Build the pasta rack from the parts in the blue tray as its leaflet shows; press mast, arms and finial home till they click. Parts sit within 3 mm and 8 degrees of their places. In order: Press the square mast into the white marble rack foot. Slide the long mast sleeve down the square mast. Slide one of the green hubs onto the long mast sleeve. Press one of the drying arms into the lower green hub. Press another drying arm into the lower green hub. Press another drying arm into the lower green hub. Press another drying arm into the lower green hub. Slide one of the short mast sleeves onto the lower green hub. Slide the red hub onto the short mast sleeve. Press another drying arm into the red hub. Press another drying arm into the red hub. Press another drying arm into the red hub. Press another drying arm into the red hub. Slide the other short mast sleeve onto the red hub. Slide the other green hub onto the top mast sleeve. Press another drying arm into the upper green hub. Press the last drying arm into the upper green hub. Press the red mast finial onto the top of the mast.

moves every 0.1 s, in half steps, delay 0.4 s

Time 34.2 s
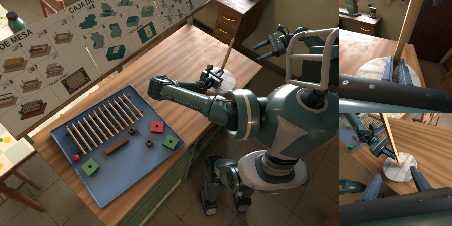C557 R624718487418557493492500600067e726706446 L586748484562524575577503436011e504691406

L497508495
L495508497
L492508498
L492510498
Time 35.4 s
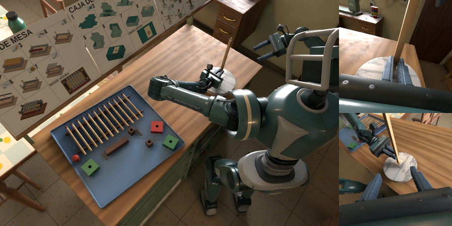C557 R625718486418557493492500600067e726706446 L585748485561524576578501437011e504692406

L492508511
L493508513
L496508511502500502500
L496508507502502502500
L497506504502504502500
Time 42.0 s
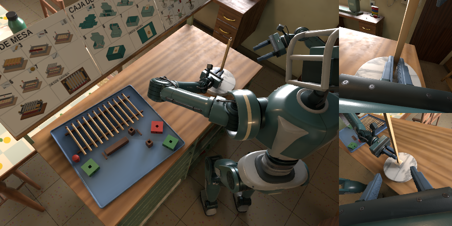C557 R624718486418557493492500600067e726706446 L585748485561524575578501437011e503693405

L500508498498504502500
L499508496498504502500
hold
L498508498498498502500
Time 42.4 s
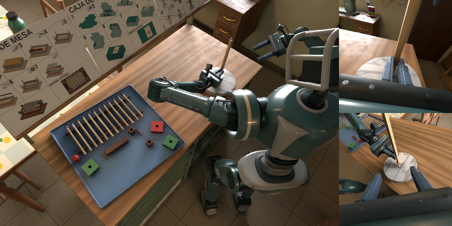C557 R624718487418557493492500600067e726706446 L585748485564524573575502434011e503693405

L496508497498494502500
L497510495
L497508495498502502500
L499508496498508502500
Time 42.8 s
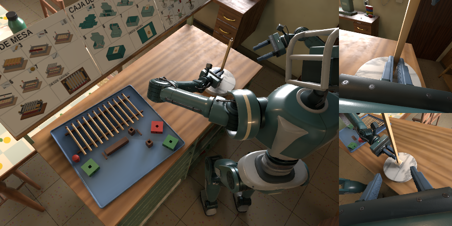C557 R624718487418557493492500600067e726706446 L585748484565524572574502432011e503693404

L496510497
L495510497498500502500
L495508497498494502500
L494508499
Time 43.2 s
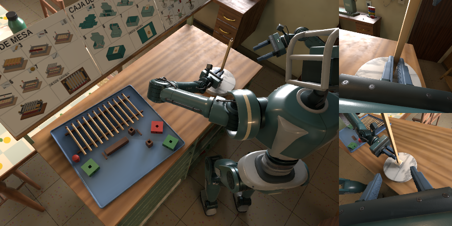C557 R624718487418557493492500600067e726706446 L585748484564524573575502434011e503693404

L494510499497500504500
L496510499497506504500
L496510499497506504500
L494508501498500502500
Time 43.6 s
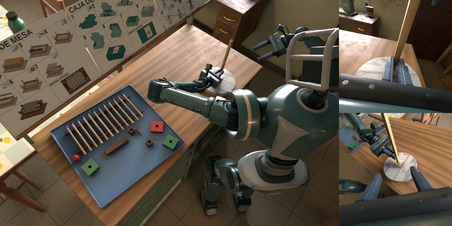C557 R625718487418557493492500600067e726706446 L585748484564523573575502434011e503694404

L496508501498494502500
L496510501498492502500
L496508499498498502500
L498508498498504502500
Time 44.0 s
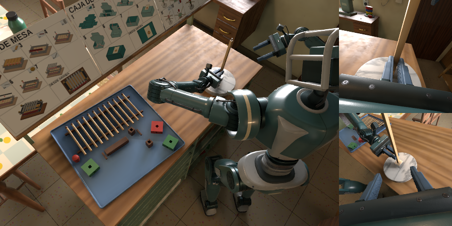C557 R624718487418557493492500600067e726706446 L585748484566524571573502432011e503694404

L500508498497508504500
L498510498497504504500
L496508497498496502500
L496508497498492502500
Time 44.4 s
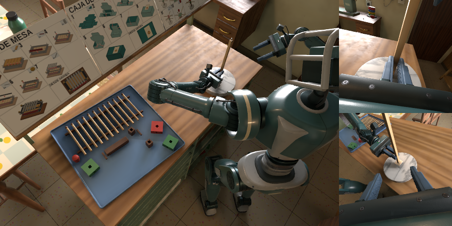C557 R624718486418557493492500600067e726706446 L585748484564524573575502434011e503694404

L497510495498496502500
L495508497498504502500
L495510497498508502500
hold
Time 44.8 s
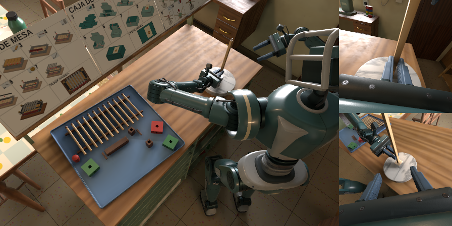C557 R624718487418557493492500600067e726706446 L585748484565524572574502433011e503694404

L492508498498498502500
L492508500498494502500
L492510500497494504500
L492510500497500504500
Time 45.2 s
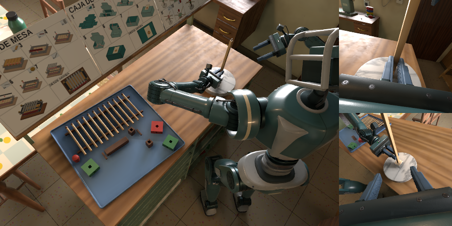C557 R625718487418557493492500600067e726706446 L585748484565524572574502432011e503694403

L493510503497506504500
hold
hold
hold
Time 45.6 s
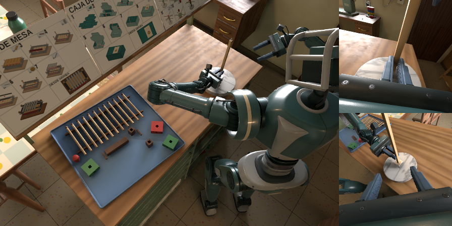C557 R625718486418557493492500600067e726706446 L585748484564524573575502434011e503695403

hold
L493512503500496502500
L493516503
L493520503
L500502502500500500500
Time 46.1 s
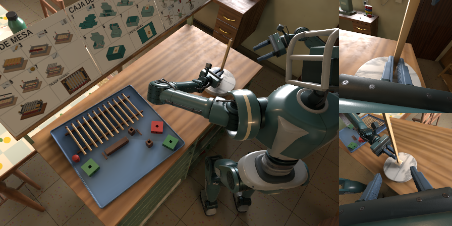C557 R624718486418557493492500600067e726706446 L585748485566524571573502432011e503695403

L496502501498500502500
hold
L496502501
hold
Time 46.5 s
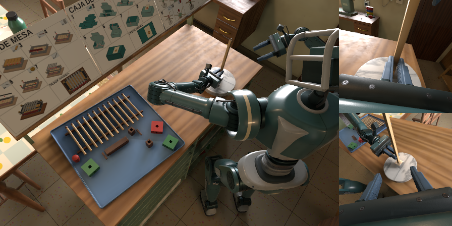C557 R624718486418557493492500600067e726706446 L585748485565523572574502433011e503695403

hold
L494512501499498504500
L494518501
L494520501
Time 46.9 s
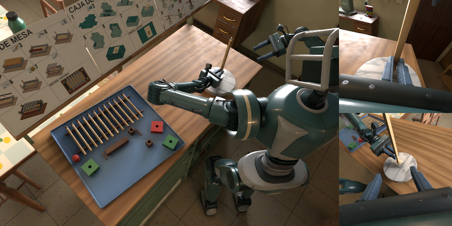C557 R624718487418557493492500600067e726706446 L585748485565524572574501432011e503695403

L493518503
L493508503
L494498501
L494496501
hold
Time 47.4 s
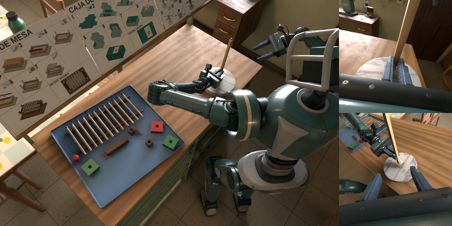C557 R625718486418557493492500600067e726706446 L585748484565523572574502433011e503695403

hold
L493496503502500502513
L493498503
L494498501
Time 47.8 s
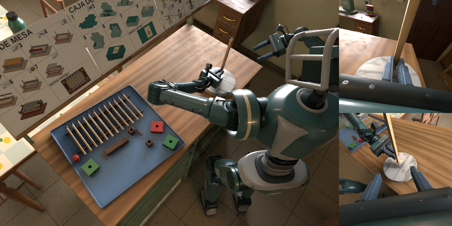C557 R625718487418557493492500600067e726706446 L585748485565525572574501433011e503695403

hold
hold
hold
hold
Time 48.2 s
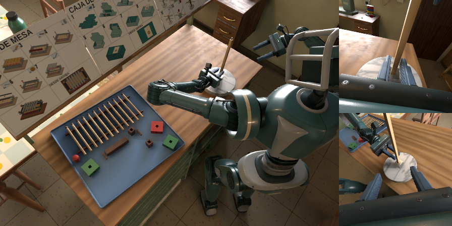C557 R624718487418557493492500600067e726706446 L585748485565525572574502433021e502695403

hold
L490496488
L477492473498500500500
L460488455494500501500
L446482444489500506516
L434480444478500520500
L427478449467502532500
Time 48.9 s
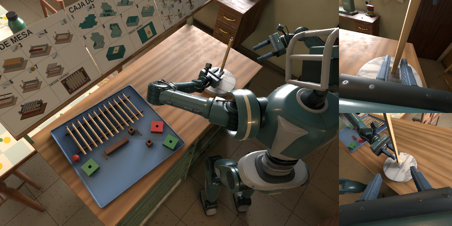C557 R624718487418557493492500600067e726706446 L584748484564525572574503433024e502695401

L420476451459502543500
L412476450454502548500
L401478446449498549500
L394482438447496549500
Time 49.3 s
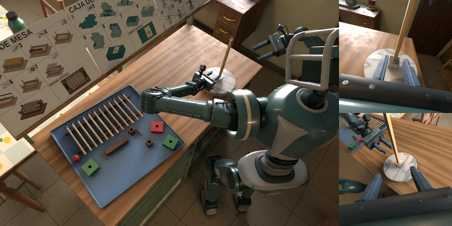C557 R624718487418557493492500600067e726706446 L573744474562535570574501433038e496689386

L387488431447492549500
L382494426448488547500
L377502420446486544500
L378508418447482540500
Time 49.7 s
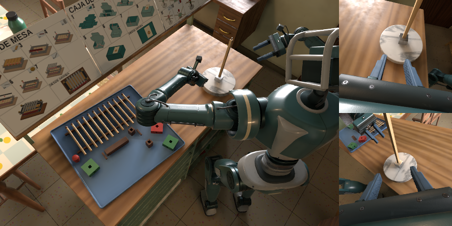C557 R624718487418557493492500600067e726706446 L555740463545572552574503432040e494683371

L382512417452484535500
L385514414455486532500
L387516410456490528500
L392516409460496525500
